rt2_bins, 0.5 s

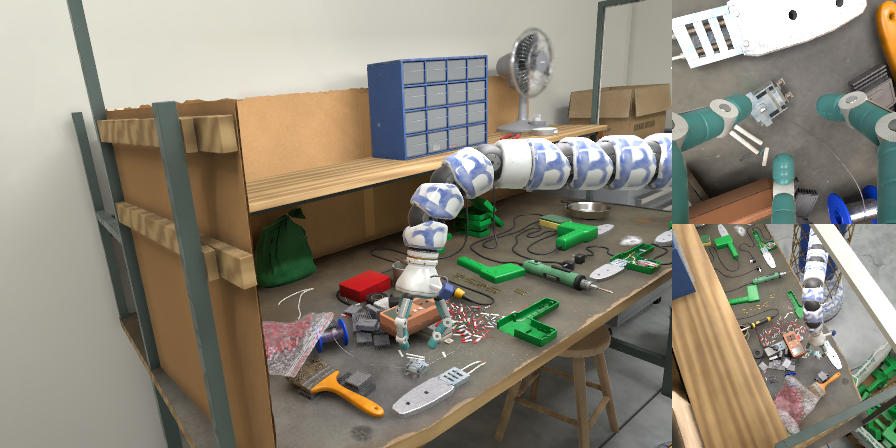R 825 247 72, 14 26 -96, 99 1 14, 54, tips 0 -35 147, 30 17 147, -31 17 146. Camera 796 1071 555, 19 -94 -27, -98 -17 -9

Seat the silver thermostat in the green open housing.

0 131 137 103 130 130 128 162 128 128 128 127 127 128 128 128 128
